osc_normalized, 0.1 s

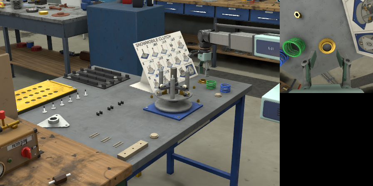R 755 -433 56, 0 0 -100, 86 -50 0, 60. Base. Camera -333 1516 795, 59 -72 -36, -78 -62 -2

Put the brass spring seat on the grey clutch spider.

[0.004, 0.000, -0.058, 0.000, 0.000, 0.000, -0.24, 0.000, 0.000, 0.000]
